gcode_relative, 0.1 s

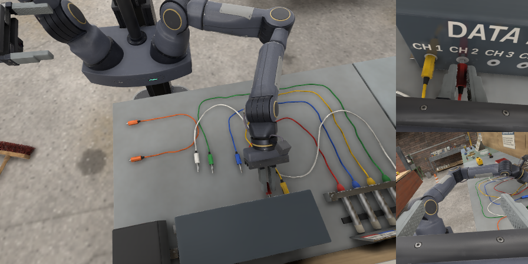R 317 -101 1195, -7 100 -7, 97 5 -22, 110. L 675 406 917, 80 6 -59, 8 -100 1, 13. Camera 737 206 1495, -40 3 -91, 11 99 -2

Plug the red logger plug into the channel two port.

T1 G91 G1 X0.0 Y-0.1 Z0.0
T2 G91 G1 X6.1 Y0.1 Z1.6 A0.0 B0.0 C0.0 S0.0
